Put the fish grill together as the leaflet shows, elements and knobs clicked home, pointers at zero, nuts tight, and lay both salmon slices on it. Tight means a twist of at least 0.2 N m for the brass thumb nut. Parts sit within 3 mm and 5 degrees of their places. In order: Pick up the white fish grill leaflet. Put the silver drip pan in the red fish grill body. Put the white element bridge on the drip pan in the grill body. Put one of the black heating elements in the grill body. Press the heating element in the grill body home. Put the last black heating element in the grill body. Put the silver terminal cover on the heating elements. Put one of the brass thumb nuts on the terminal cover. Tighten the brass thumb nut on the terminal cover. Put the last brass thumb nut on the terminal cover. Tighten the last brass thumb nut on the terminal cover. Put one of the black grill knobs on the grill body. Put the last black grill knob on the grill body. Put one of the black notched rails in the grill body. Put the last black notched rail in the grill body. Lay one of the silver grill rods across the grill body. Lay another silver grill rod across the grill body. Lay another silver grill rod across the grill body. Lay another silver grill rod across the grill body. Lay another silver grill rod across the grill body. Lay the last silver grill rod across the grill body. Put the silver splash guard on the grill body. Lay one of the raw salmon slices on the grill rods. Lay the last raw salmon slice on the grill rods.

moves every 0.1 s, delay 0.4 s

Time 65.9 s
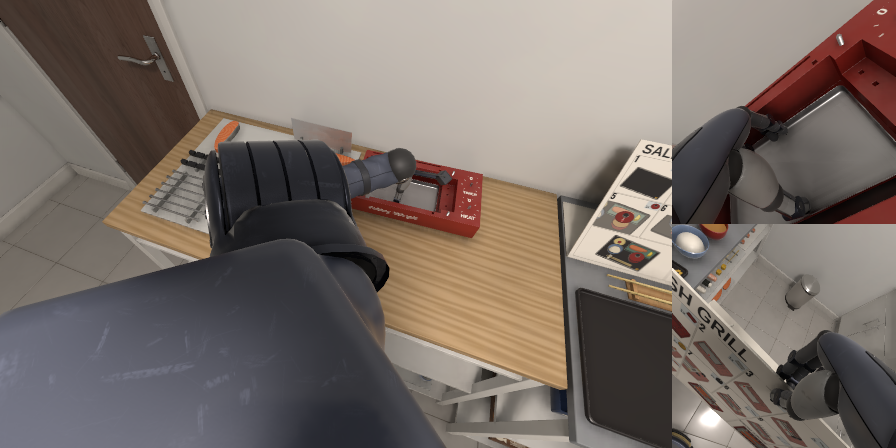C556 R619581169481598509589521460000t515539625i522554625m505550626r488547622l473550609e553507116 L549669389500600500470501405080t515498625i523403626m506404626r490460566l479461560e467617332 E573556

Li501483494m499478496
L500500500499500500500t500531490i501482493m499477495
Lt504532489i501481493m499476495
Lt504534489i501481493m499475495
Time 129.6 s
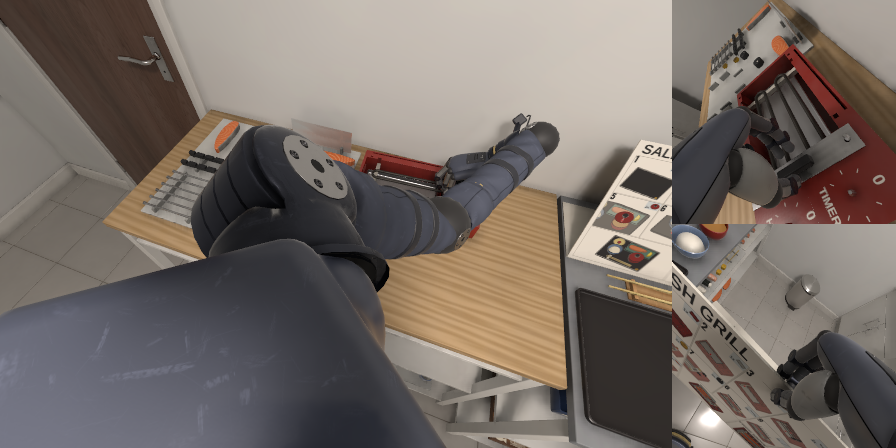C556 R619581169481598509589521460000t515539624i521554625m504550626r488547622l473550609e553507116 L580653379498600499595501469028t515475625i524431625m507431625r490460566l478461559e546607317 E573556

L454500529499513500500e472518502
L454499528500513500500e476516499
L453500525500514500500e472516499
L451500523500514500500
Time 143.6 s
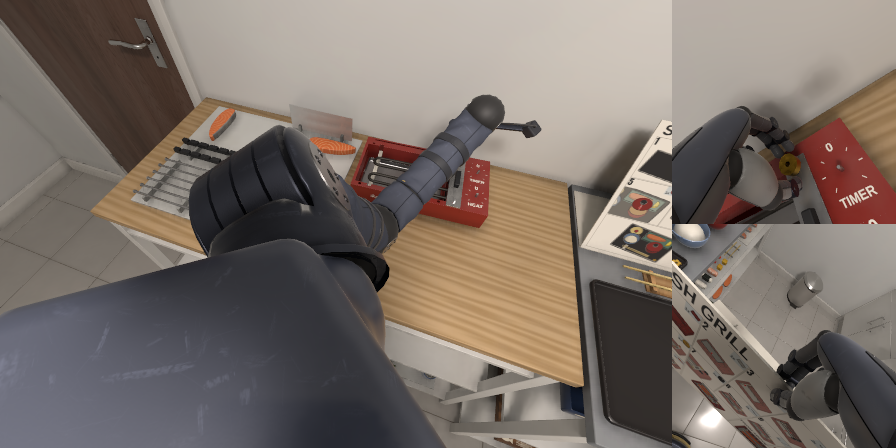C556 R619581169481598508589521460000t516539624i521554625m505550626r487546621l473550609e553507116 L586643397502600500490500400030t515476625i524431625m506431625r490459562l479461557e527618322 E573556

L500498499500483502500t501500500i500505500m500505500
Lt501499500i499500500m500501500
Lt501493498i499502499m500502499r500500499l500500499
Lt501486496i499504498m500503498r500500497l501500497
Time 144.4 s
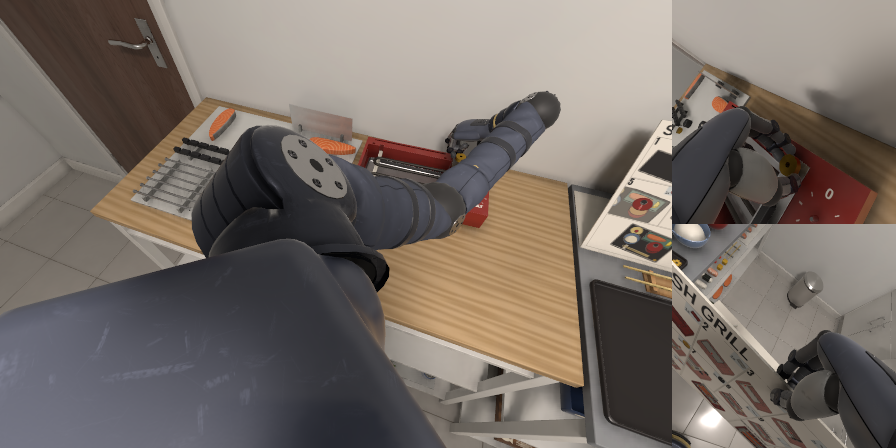C556 R619581169481598508589521460000t515539624i521554625m503550626r487546621l473550609e553507116 L586643397500600500567500426021t515472625i524436625m506436625r490460566l479461559e544604323 E573556

L500500501500553500500t501488496i499507498m500505498r500500497l500500498
Rt498515494 L500500501500553499500t501486496m500505498l500500498
L500500501499553499500r500499497l500500498
L500500500499553500500l500499498
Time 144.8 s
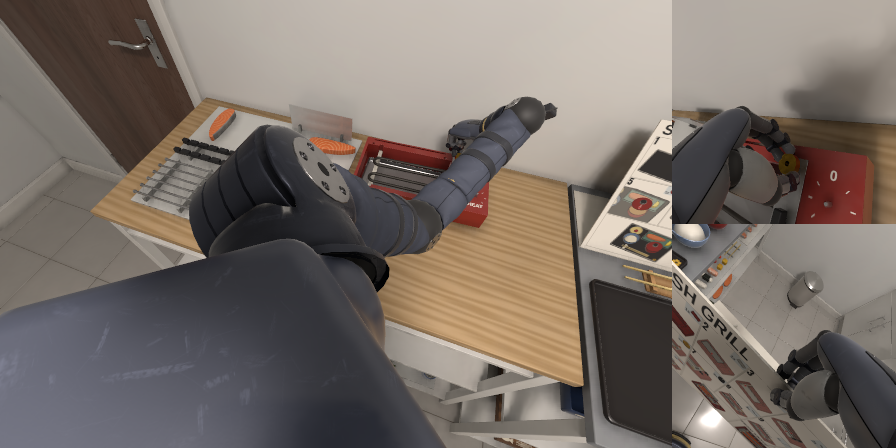C556 R619581169481598509589521460000t515539624i521554625m503550626r487546621l473550609e553507116 L586643397500600500518500402018t515469624i523436625m506436625r490460561l479460555e530617321 E573556

L500500500499553499500t500486496
L500500501499553499500r499499499
L500499501499552499500
L500499500499552499500r500499499l500499499
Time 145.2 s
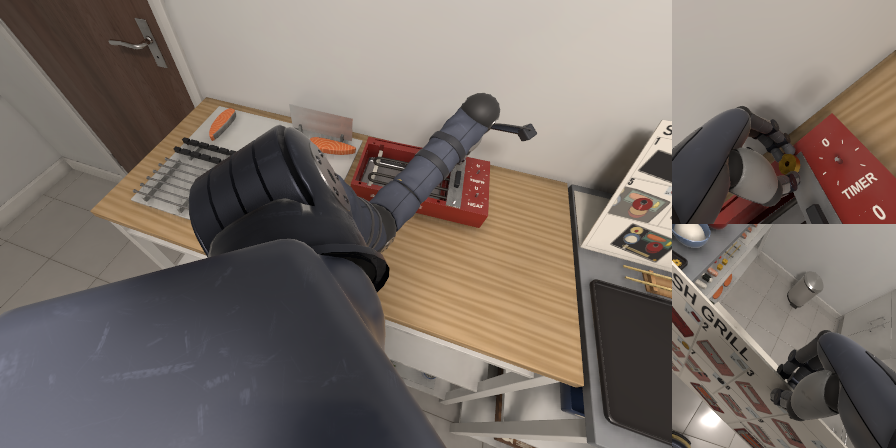C556 R619581169481598509589521460000t515539624i521554625m503550626r487546621l473550609e553507116 L586643397499600500450500413018t515470624i523436625m506437625r490460559l479460553e517621326 E573556

L500499501499550499500
L501499501499547500500
L501499500500538500500t500491498i500504499m500503499
L500499500500516499500t500498500i500501500m500501500
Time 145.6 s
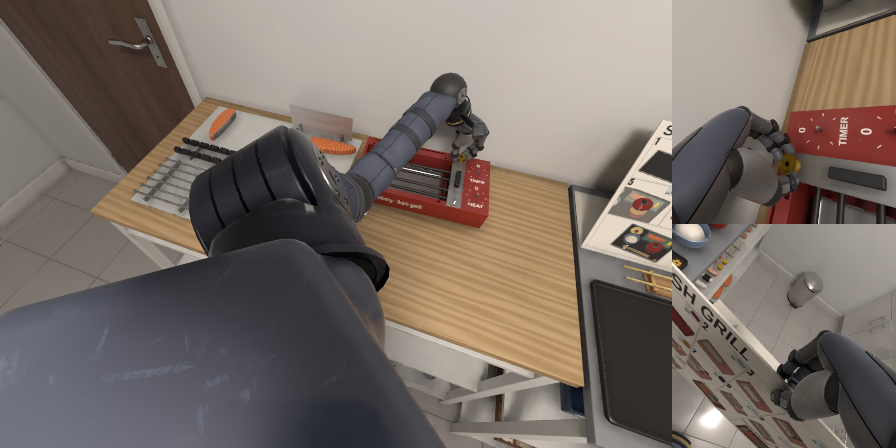C556 R619581169481598509589521460000t515539624i521554625m503550626r487546621l473550609e554507116 L586643397499600501403499476018t515470624i523437625m506437625r490459557l479459552e509614339 E573556

L500499500499492499500t499501500i500499500m500499500
L500500499500469500500t499502500i500497500m500497500e481530485
L500501499500455501500t499502499i500496500m500496500
L499500499500449500500t501502499m500496500
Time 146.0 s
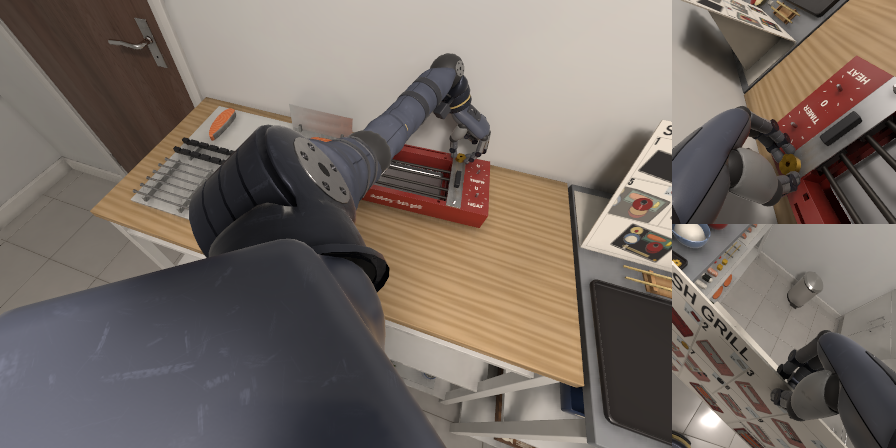C556 R619581169481598509589521460000t515539624i521554625m503550626r487547621l473550609e553507116 L586643397499600501410499543018t515470624i524437625m506437625r490458556l478458551e517598350 E573556

L500500500500448500500e490530471
L500501500500448500500t501502500m500498500r500500503l500500502
L500501500500448500500i500499500r500501504l500501504
L500500500501448500500r500503505l501502506
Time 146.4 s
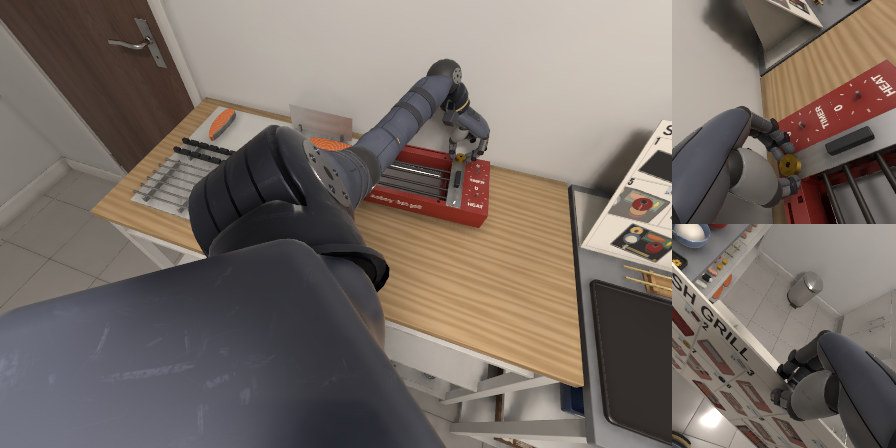C556 R619581169481598508589521460000t515539624i521554625m503550626r487547621l473550609e554507116 L586643397499600500400499498025t514474624i524433625m506434625r490458556l478458551e509611342 E573556

L500500500501449501500m500499500r500501506
L500499501501449501500i500499500l500500503
L500500500500448501500r500499503l500500502
L501500500500448501500r500500502
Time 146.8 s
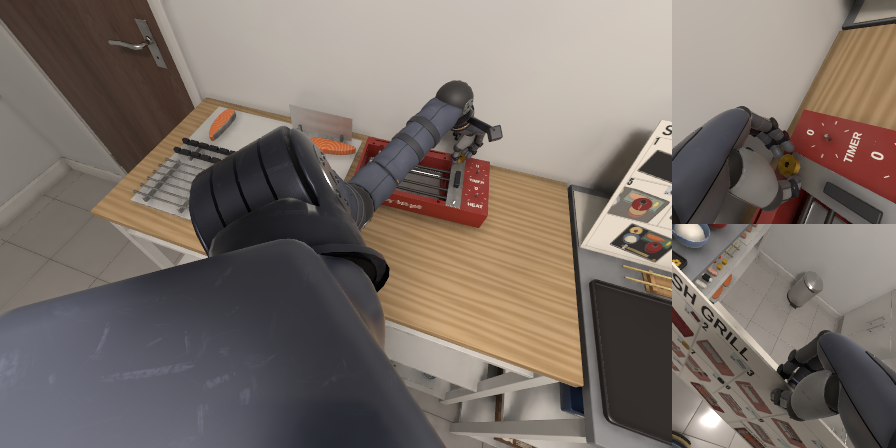C556 R619581169481598509589521460000t515539624i521554625m503550626r487546621l473550609e553507116 L586644397500600499424500435029t515475624i524432625m506432625r490459559l478459553e510619332 E573556

L501500500500448501500t500496500i500504500m500504500l500501502
L500499500500448501500
L500499500501455502500t500496500i500504500m500504500
L500499499501475502500t500496500i500504500m500504500
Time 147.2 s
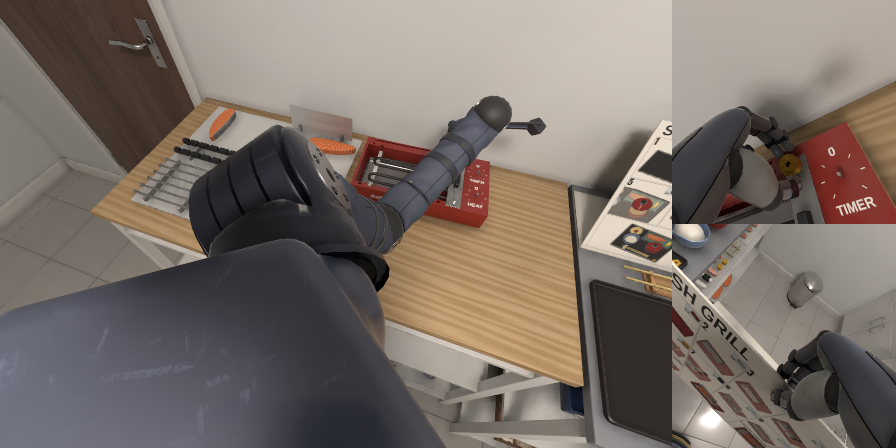C556 R619581169481598508589521460000t515539624i521554625m503550626r487547621l473550609e553507116 L586644397501600499502499400030t515476624i524431625m506431625r490460565l479460558e529617322 E573556

L499499499500492501500t500502500i500504500m500504500
Li500504500m500499500
Lt500498500i499500500m500501500
L500500499500507500500t500492499i499502499m500503499r500500499l501500499
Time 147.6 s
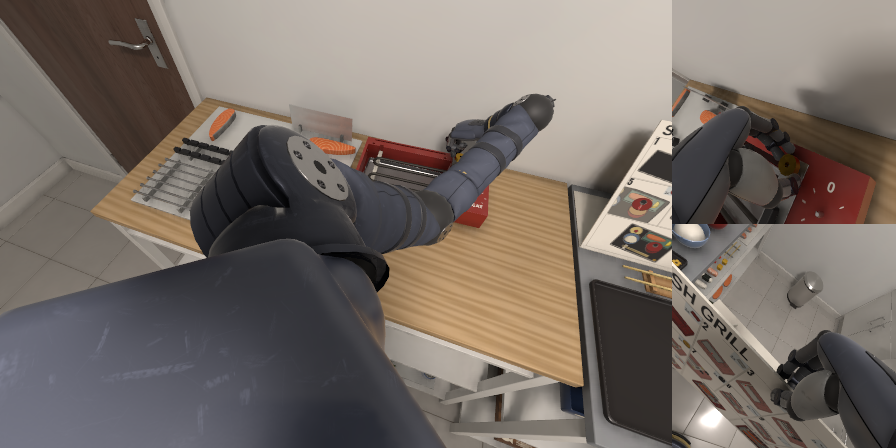C556 R619581169481598509589521460000t515539624i521554625m503550626r487546621l473550609e553507116 L586644397501600500562500422023t515472624i524435625m506435625r491460566l478461560e542607323 E573556

L500500500499527500500t501487497i499504498m500505498r500500497l501500497
L500500500499545500500t500490497
L499500500500552500500i500506498m500506498r500500497l501500497
L499500500501553500500t500490497r500500497l501500497e456525505
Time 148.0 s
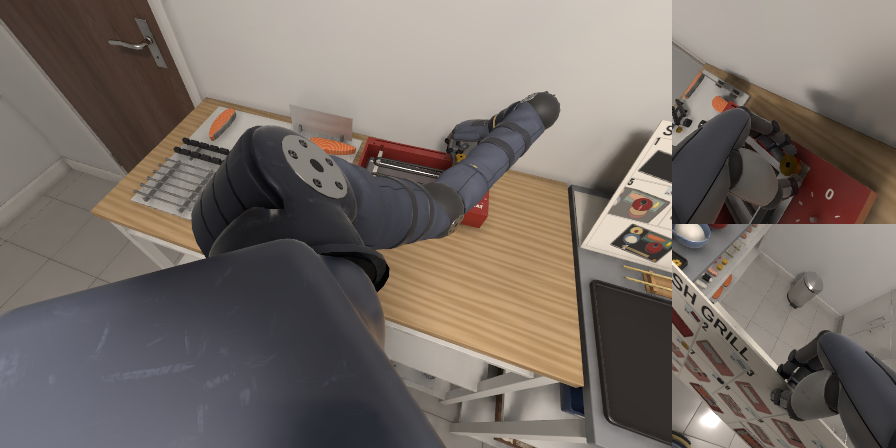C556 R619581169481598508589521460000t515539624i521554625m503550626r487547621l473550609e554507116 L586643397500600500568500426022t515473624i524437626m506435625r491460566l478461560e544605323 E573556

L499500500501553500500t500488497i499507498m500507498
L500500500500553500500t500487497r499500497l500500498
L499500500499553500500r499500497l500500498
L499500501499553499500l500500498
